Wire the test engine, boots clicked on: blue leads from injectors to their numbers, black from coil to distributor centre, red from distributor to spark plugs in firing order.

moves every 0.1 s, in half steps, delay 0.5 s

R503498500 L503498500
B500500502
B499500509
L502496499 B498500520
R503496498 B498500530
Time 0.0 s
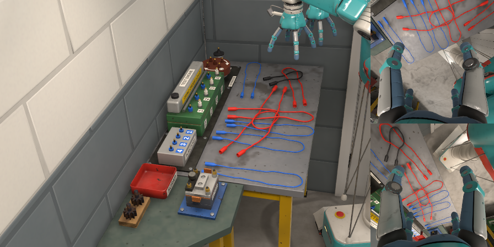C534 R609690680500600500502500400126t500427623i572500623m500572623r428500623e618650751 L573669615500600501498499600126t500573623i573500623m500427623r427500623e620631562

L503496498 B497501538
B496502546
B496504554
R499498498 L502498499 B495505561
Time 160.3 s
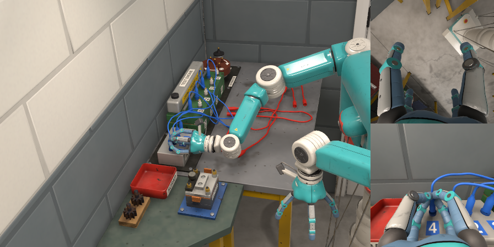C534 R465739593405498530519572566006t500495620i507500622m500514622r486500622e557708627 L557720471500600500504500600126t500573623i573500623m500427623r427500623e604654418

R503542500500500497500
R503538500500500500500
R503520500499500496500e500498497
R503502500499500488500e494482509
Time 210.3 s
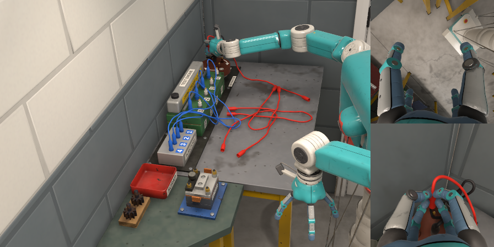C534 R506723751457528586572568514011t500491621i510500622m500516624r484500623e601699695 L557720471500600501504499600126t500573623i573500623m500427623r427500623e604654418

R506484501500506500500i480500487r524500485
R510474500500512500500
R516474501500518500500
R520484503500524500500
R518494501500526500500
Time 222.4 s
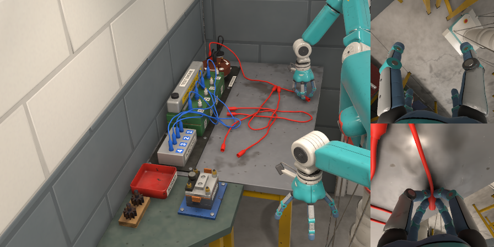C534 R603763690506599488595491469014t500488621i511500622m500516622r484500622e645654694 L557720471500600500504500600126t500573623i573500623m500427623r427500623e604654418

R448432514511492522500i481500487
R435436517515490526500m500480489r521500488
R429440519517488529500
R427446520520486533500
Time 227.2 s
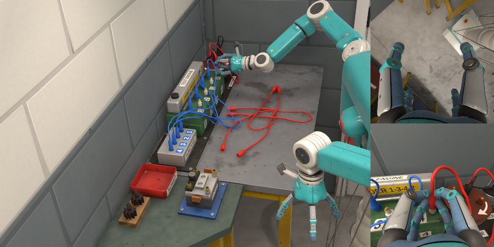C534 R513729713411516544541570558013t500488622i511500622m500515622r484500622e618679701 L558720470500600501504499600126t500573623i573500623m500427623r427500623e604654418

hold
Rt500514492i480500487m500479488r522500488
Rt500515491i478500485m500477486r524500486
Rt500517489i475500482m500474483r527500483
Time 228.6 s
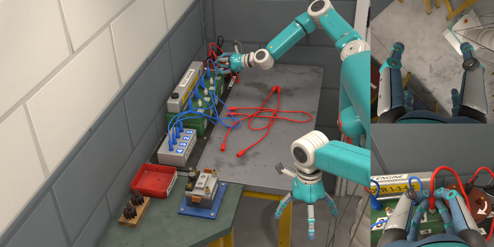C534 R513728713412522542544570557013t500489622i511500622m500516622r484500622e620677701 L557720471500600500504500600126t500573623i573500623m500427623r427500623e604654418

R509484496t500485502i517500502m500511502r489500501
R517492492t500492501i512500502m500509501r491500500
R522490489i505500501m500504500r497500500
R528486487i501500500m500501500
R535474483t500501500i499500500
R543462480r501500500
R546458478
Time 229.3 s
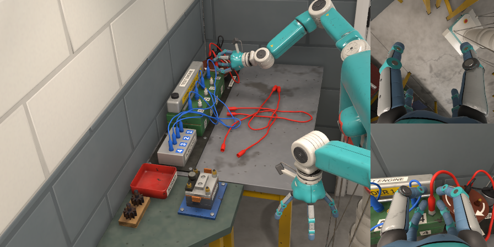C534 R514726713412521542544570557033t500476623i522500622m500523623r476500623e621676701 L557720471500600500504499600126t500573623i573500623m500427623r427500623e604654418

R543460480
R526474488
hold
hold
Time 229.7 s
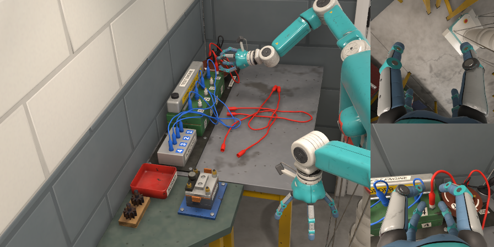C534 R519723710412521542544570557040t500473623i527500623m500527623r473500623e626672701 L557720471500600500504500600126t500573623i573500623m500427623r427500623e604654418

hold
R499490506487504500500
R495482514473510498500
R490472523455518494500
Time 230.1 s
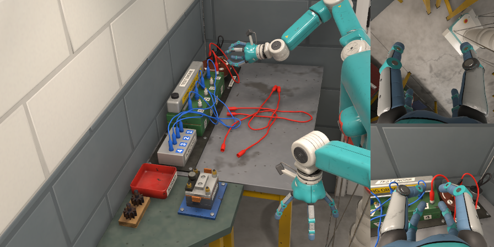C534 R528715706412521542544570557039t500474623i526500623m500527623r473500623e634665700 L557720471500600500504500600126t500573623i573500623m500427623r427500623e604654418

R486466531440526493500
R483464533432532496500
R481470532432538496500
R479480531432542496500
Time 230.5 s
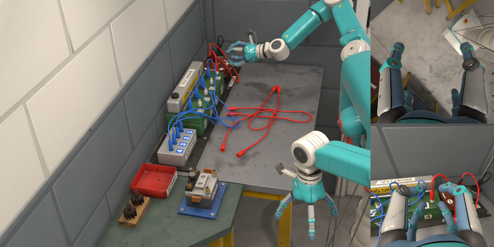C534 R527715707412523543545572554039t500474623i526500623m500527623r473500623e634665700 L557720471500600500504500600126t500573623i573500623m500427623r427500623e604654418

R477490533432548496500
R474496535432556499500
R471500535430566500500e425518497
R468504534432570499500
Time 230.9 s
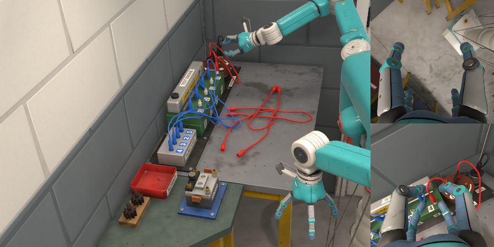C534 R524709713421543544553584512039t500474623i526500623m500527623r473500623e635663699 L557720471500600500504500600126t500573623i573500623m500427623r427500623e604654418

R467508535439570499500
R474514532455556497500
R482518526471538495500
R489536518484520495500
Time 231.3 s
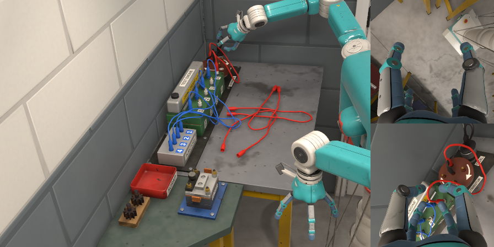C534 R519706720437567541547574452039t500474623i526500623m500527623r473500623e625666700 L557720471500600500504500600126t500573623i573500623m500427623r427500623e604654418

R494558515494506495500
R500568510499500496500
R508566504499498498500
R520550500500492500500
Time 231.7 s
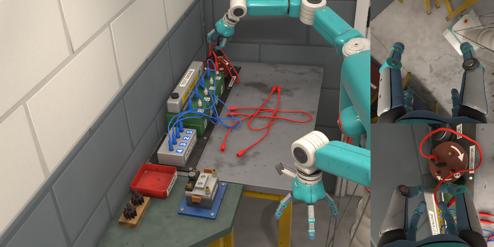C534 R513709727456584532513541410039t500474623i526500623m500527623r473500623e607671697 L557720471500600500504500600126t500573623i573500623m500427623r427500623e604654418

R533532497500488500500
R551516491500482500500
R568508484500478500500
R576508475500480500500
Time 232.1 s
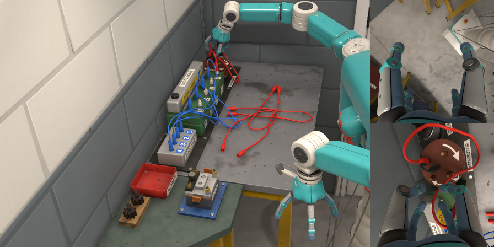C534 R511721730463588528506533406039t500474623i526500623m500527623r473500623e601676695 L557720471500600500504500600126t500573623i573500623m500427623r427500623e604654418

R579512465499482498500
R579514458498486497500
R578514451496486495500r501500500
R577510439494484489500
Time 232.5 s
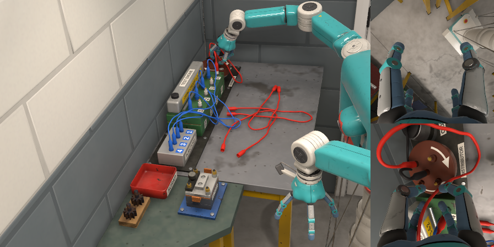C534 R518730729461588525515533407039t500474623i526500623m500527623r473500623e609677698 L557720471500600500504500600126t500573623i573500623m500427623r427500623e604654418

R572504436492482483500
R544492446490490480500
R513476465489502478500
R491446479487518480500
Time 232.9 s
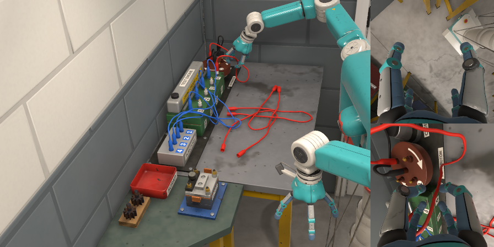C534 R534733722458589519527533409039t500474623i526500623m500527623r473500623e626669700 L557720471500600500504500600126t500573623i573500623m500427623r427500623e604654418

R483418488485530481500
R484420495489530486500
R487438500493522490500
R491466502496512495500
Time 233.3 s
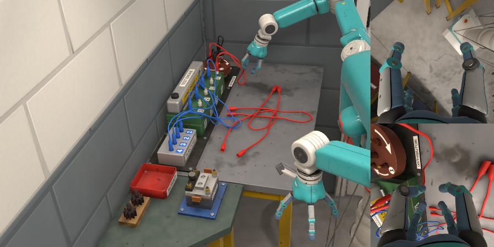C534 R548734710466594511539524411039t500474623i526500623m500527623r474500623e635662699 L557720471500600500504500600126t500573623i573500623m500427623r427500623e604654418

hold
hold
R503496500
hold
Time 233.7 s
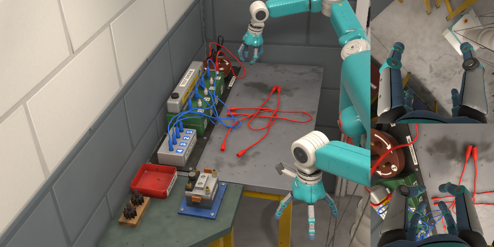C534 R546720706481598506526511404039t500474623i526500623m500527623r474500623e629665700 L557720471500600500504500600126t500573623i573500623m500427623r427500623e604654418

hold
R498502494
R492510483
R486520468498510501500
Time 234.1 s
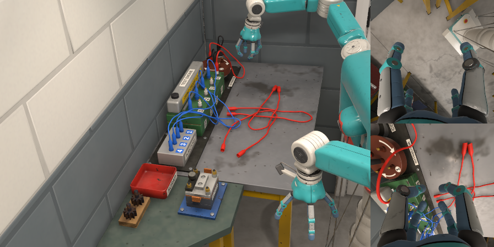C534 R545716706483598505521509403039t500474623i526500623m500527623r474500623e626666700 L557720471500600500504500600126t500573623i573500623m500427623r427500623e604654418

R478528454494522502500
R474536447492534503500e476506498
R475538444491544504500e473508498
R476538445491550504500
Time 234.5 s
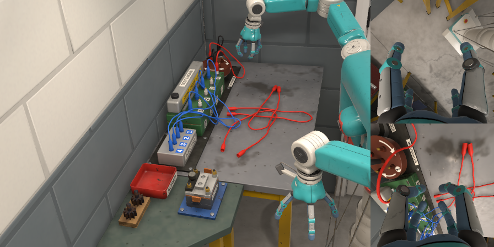C534 R545716706483598505521509403039t500474623i526500623m500527623r474500623e626666700 L557720471500600500504500600126t500573623i573500623m500427623r427500623e604654418

R478542451489554506500
R478542454488556507500
R479544456486556505500
R481548459488556504500
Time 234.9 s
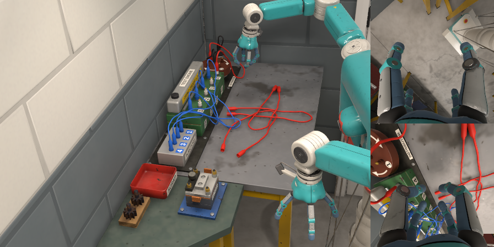C534 R540723697483598504506505400039t500474623i526500623m500527623r474500623e622668700 L557720471500600500504500600126t500573623i573500623m500427623r427500623e604654418

R481552462488554504500
R483556468489548506500
R486560478491542504500
R490552487492530503500
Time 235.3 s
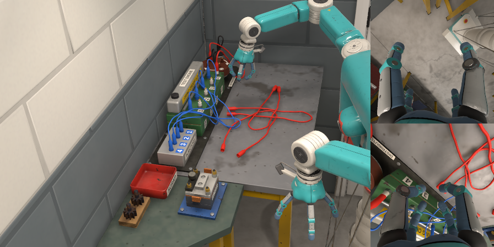C534 R535732686480598504467497406039t500474623i526500623m500527623r474500623e616671699 L557720471500600500504500600126t500573623i573500623m500427623r427500623e604654418

R495538494494518502500
R499520498
R500506500500502500500
hold
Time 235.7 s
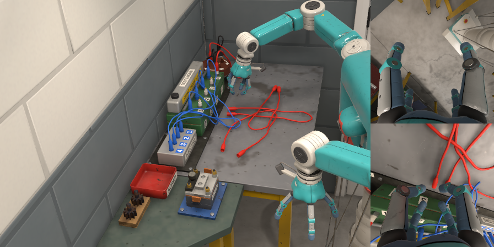C534 R530744677478598503434487426039t500474623i526500623m500527623r474500623e609677699 L557720471500600500504500600126t500573623i573500623m500427623r427500623e604654418

hold
hold
hold
hold
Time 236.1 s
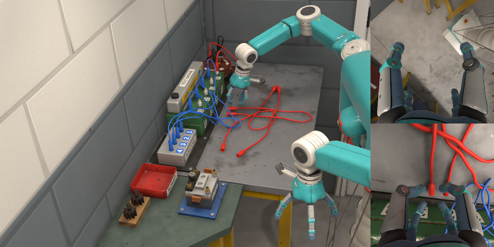C534 R529753675477597502423484438039t500474623i526500623m500527623r474500623e607682698 L557720471500600500504500600126t500573623i573500623m500427623r427500623e604654418

hold
R501510502
R500524503
R498532501
R497530500
R499520498501500502500
R500512500
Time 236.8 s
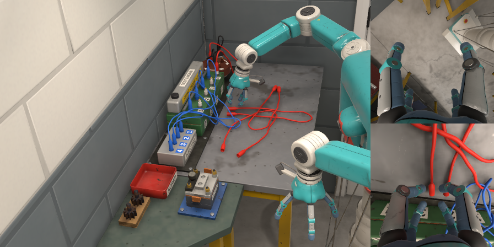C534 R528753676477597503423484438039t500474623i526500623m500527623r474500623e606682698 L557720471500600500504500600126t500573623i573500623m500427623r427500623e604654418

hold
hold
hold
R501500502t500505500i495500500m500495500r505500500
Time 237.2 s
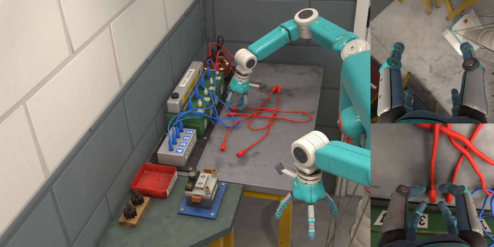C534 R528759676477597502423484438039t500474623i526500623m500527623r474500623e605685698 L557720471500600500504500600126t500573623i573500623m500427623r427500623e604654418

R501504502
R500504500t500505500i495500500m500495500r505500500
Rt500505500i495500500m500495500r505500500
Rt500505500i495500500m500495500r505500500
Rt500505500i495500500m500495500r505500500
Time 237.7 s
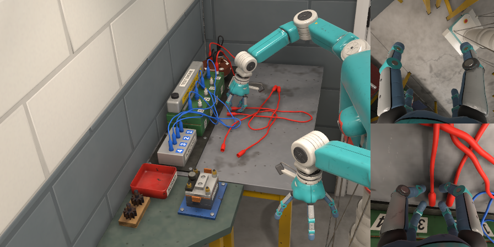C534 R528761676477597503423484438039t500474623i526500623m500527623r474500623e605686698 L557720471500600500504500600126t500573623i573500623m500427623r427500623e604654418

Rt500505500i495500500m500494500r505500500
Rt500505500i495500500m500499500r501500500
Rt500505500i495500500
Rt500501500i499500500m500497499r502500499
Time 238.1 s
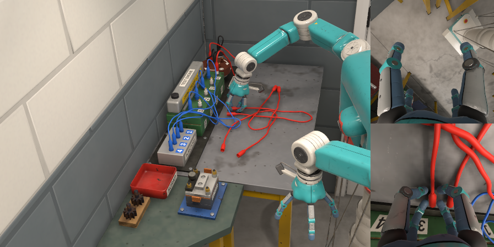C534 R528762676477597503423484438027t500480623i521500623m500521623r480500623e604686698 L557720471500600500504500600126t500573623i573500623m500427623r427500623e604654418

Rt500509495i487500493m500484493r515500493
Rt500517490i476500485m500472485r527500485
Rt500522485i469500477m500466476r533500477
Rm500467477
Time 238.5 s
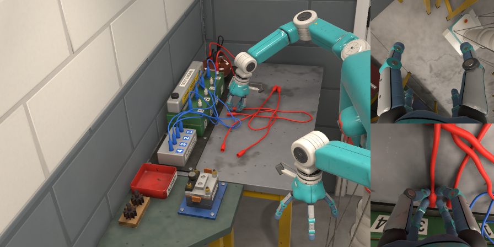C534 R527762676477597503423484438018t500486623i515500623m500518624r483500624e604686697 L557720471500600500504500600126t500573623i573500623m500427623r427500623e604654418

Rt500515491i478500486m500474484r525500485
Ri479500487m500475485r524500486
hold
hold
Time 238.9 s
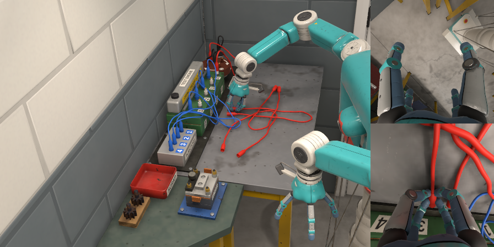C534 R528762676477597503423484438014t500489623i512500623m500516624r485500623e604686697 L557720471500600500504500600126t500573623i573500623m500427623r427500623e604654418

hold
hold
hold
hold
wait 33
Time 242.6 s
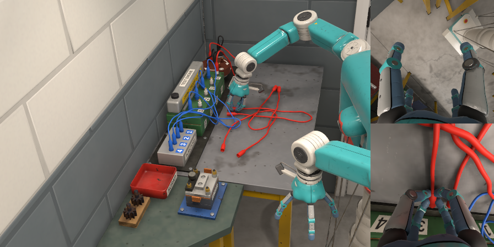C534 R527762676477597503423484438014t500489622i512500622m500516624r485500623e604686697 L557720471500600500504500600126t500573623i573500623m500427623r427500623e604654418

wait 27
R500484500500498500500
R501466502501496502500
R499442508505490504500e508470501
R496426515511480504500e511464502
R492416519516470505500e517462502
R491414524520464507500
R492416529526460508500
R490422530529456508500
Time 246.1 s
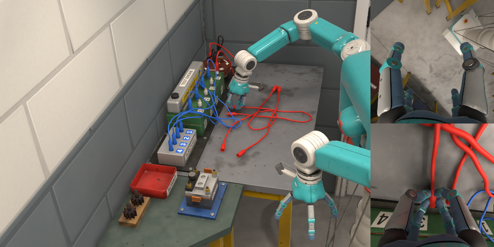C534 R527759676476597503424484437014t500489622i512500622m500516624r485500623e605685698 L557720471500600500504500600126t500573623i573500623m500427623r427500623e604654418

R489424531530454507500
R487428532532454506500
R487432532535454503500
R487436535537454502500
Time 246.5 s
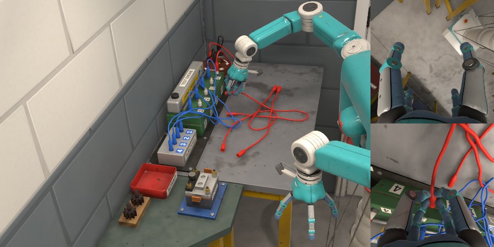C534 R526742680471595509439489421014t500489622i512500622m500516624r485500623e609677698 L557720471500600500504500600126t500573623i573500623m500427623r427500623e604654418

R488438537538454501500
R486440538541456501500
R485444539543456500500
R486448541543456497500
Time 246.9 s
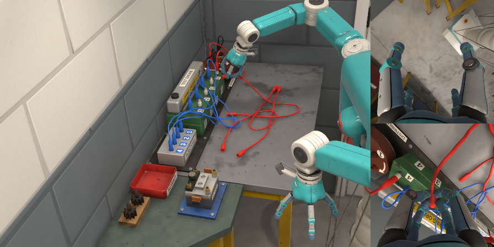C534 R523726687461590519469507405014t500489622i512500622m500516624r485500623e613672699 L557720471500600500504500600126t500573623i573500623m500427623r427500623e604654418

R484450545545458496500
R482452546546460495500
R480458550547460492500
R480464556547462492500
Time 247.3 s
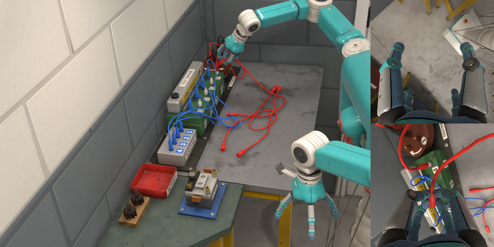C534 R520713696452583530502535406014t500489622i512500622m500516624r485500623e615669699 L557720471500600500504500600126t500573623i573500623m500427623r427500623e604654418

R478474560548464491500
R476486564550466490500
R474502565550468490500
R476516564550470490500
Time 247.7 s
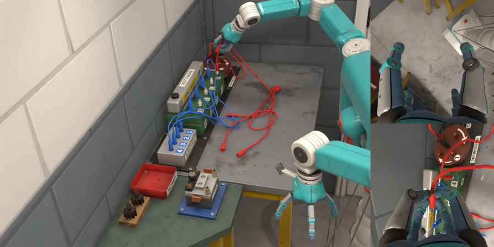C534 R516702705444573540530563428014t500489622i512500622m500516624r485500623e617667699 L557720471500600500504500600126t500573623i573500623m500427623r427500623e604654418

R478532560549474488500
R481550555547476489500
R484564545544478489500
R488572537542482489500e483528501
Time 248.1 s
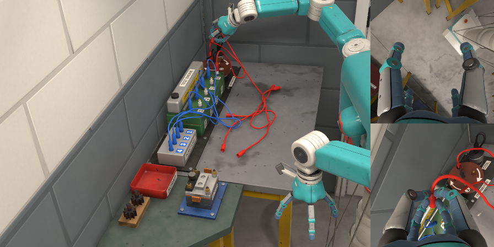C534 R510696719437561547550579465014t500489622i512500622m500516624r485500623e616668699 L557720471500600500504500600126t500573623i573500623m500427623r427500623e604654418

R492576526537486489500e482528499
R495572516530488493500
R497556510519492495500
R500536503510496497500
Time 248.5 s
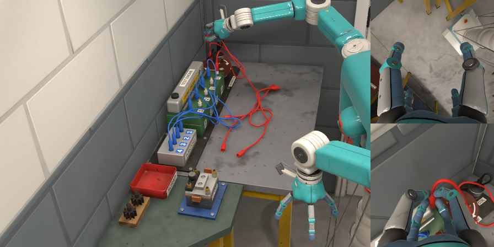C534 R505703732431548554560580506014t500489622i512500622m500516624r485500623e614672699 L557720471500600500504499600126t500573623i573500623m500427623r427500623e604654418

R501516502
hold
hold
hold
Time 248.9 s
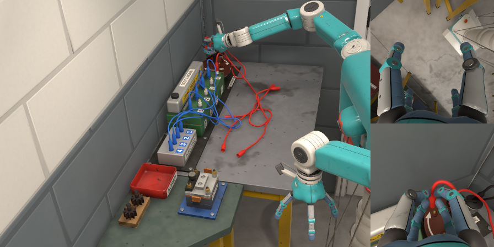C534 R502719738428538558564569534014t500489622i512500622m500516624r485500623e610679699 L557720471500600500504500600126t500573623i573500623m500427623r427500623e604654418

R502496499503500500500
R502498499
R506508495
R507516492500500500500
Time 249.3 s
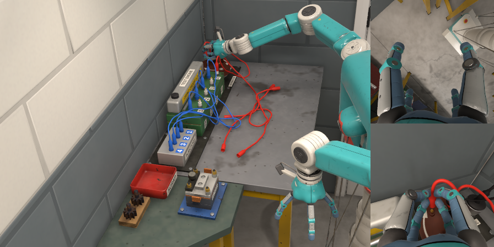C534 R502725739427537558564566538014t500489622i512500622m500516624r485500623e609681699 L557720471500600500504500600126t500573623i573500623m500427623r427500623e604654418

R505520494t500516490i476500484m500472483r527500483
R503520498t500518488i474500481m500470480r529500480
R500520500t500520486i471500478m500467476r532500477
R498516501m500467477
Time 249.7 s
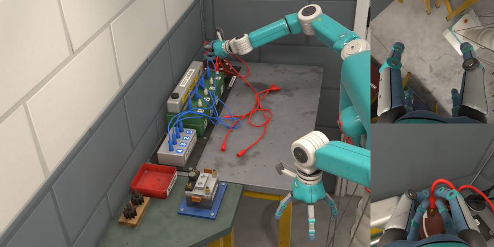C534 R502725739427536558564566539014t500489622i512500622m500516624r485500623e609681699 L557720471500600500504500600126t500573623i573500623m500427623r427500623e604654418

R501514502i472500479
R503520500
hold
hold
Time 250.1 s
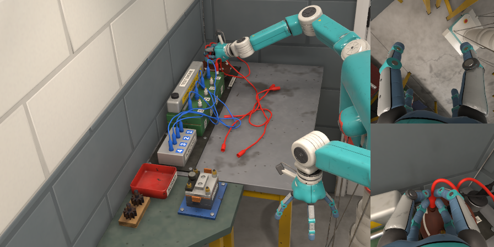C534 R503729737427537558564566539014t500489622i512500622m500516624r485500623e609683699 L557720471500600500504500600126t500573623i573500623m500427623r427500623e604654418

hold
R501524502
R500538500
R503550500
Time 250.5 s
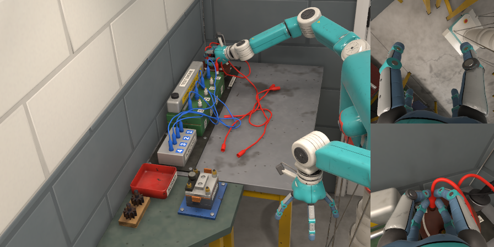C534 R503731738427535559564566539013t500489622i512500622m500516624r485500623e609685699 L557720471500600501504499600126t500573623i573500623m500427623r427500623e604654418

R501560502
R501562502
R501556502
R500526503
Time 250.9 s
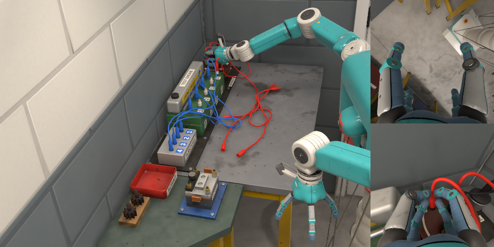C534 R503732738427535559564566539013t500489622i512500622m500516624r485500623e608685699 L557720470500600501504499600126t500573623i573500623m500427623r427500623e604654418

R500502503
R500494503
R500490500
R500490500
